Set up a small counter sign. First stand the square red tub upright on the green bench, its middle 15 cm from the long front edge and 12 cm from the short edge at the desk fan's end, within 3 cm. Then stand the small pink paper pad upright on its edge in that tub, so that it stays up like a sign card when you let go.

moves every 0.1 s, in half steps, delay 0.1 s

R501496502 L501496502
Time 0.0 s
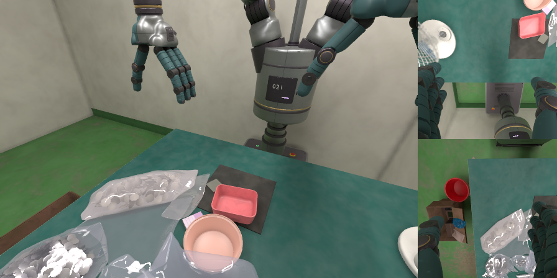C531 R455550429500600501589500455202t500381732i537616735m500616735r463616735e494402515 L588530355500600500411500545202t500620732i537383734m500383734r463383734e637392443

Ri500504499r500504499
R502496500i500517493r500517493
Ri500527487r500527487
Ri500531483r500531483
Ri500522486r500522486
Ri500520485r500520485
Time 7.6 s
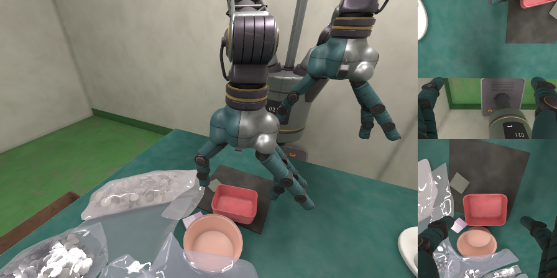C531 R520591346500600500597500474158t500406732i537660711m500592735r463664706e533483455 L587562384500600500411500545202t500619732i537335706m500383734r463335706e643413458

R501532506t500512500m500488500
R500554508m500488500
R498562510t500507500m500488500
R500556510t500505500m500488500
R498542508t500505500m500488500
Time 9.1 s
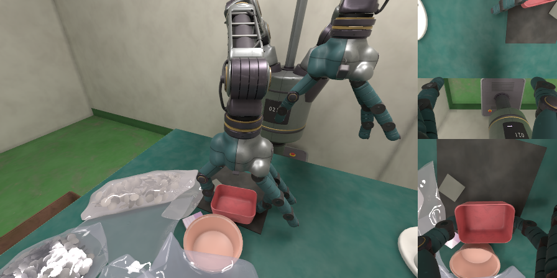C531 R520608347500600500597500474118t500420732i537653716m500566735r463648719e532489454 L587562384500600500411500545202t500619732i537336707m500383734r463336707e643413458

Ri500499500
Ri500496502
Ri500494504
Ri500494504m500495499
hold
R501494502
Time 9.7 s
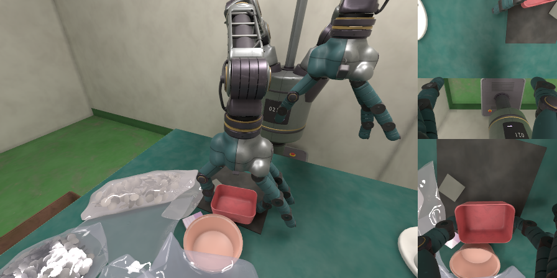C531 R520608347500600500597500474118t500420732i537647720m500566735r463646721e532489454 L587562384500600500411500545202t500619732i537336707m500383734r463336707e643413458

hold
hold
R499496504
hold
R499490504
R498472508
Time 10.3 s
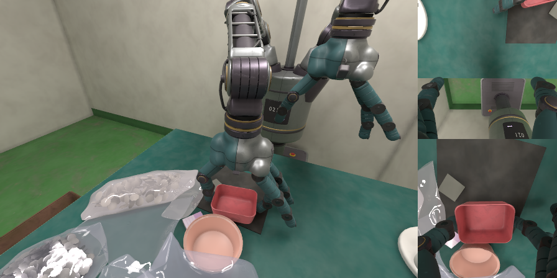C531 R520607347500600500597500474118t500420732i537646721m500566734r463646721e532489454 L587562384500600500411500545202t500619732i537336707m500383734r463336707e643413458

R497450512
R494430517
R487424528
R473438551500502500500
R459460576500506498500 L499496504
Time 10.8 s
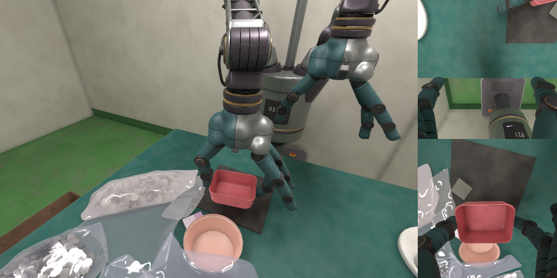C531 R517592353499600499596501474118t500420732i537646721m500566734r463646721e528472461 L587562384500600500411500545202t500619732i537336707m500383734r463336707e643413458

R451482593502506499500
R450494597502506499500
R450502597502508499500
R450502597503508497500
R450500597503508497500
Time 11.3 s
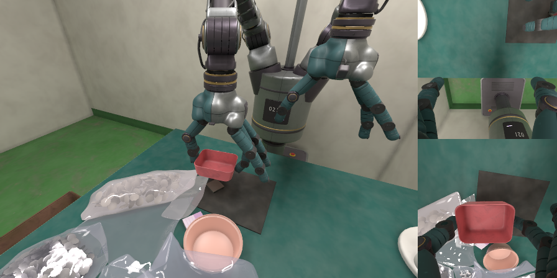C531 R505591377499600498595500468118t500420732i537646721m500566734r463646721e515452478 L587562384500600500411500545202t500619732i537336707m500383734r463336707e643413458

R450500595504508499500
R450500595504506499500
R450500595504506499500
R448502596504508499500
R450502595502508499500
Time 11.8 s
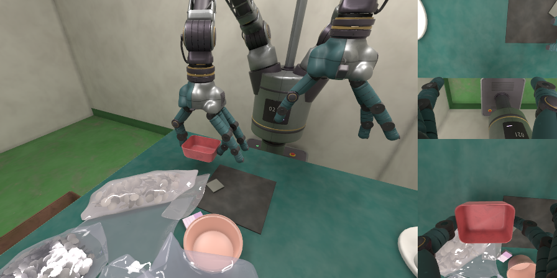C531 R492592402500600499592500461118t500420732i537646721m500566734r463646721e507441495 L587562384500600500411500545202t500619732i537336707m500383734r463336707e643413458

R450500595502508499500
R450502595504506499500
R453506593504506499500
R456518586502506500500
R465536570
